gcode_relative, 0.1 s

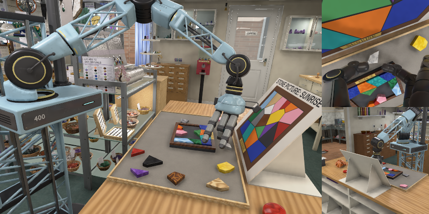R 699 329 44, -2 -16 -99, -14 -98 16, 31, tips 0 -28 158, 30 125 157, 0 26 160, -30 124 157. Camera 797 -408 383, -44 85 -30, 88 47 4

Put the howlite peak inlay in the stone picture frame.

G91 G1 X3.4 Y-0.3 Z-1.5 A1.6 B-0.3 C-3.3 S29.7
M100 (thumb) 0.0 1.2 0.9
M100 (index) 0.0 2.9 -3.9
M100 (middle) 0.0 -0.9 1.8
M100 (ring) 0.0 3.9 -2.9
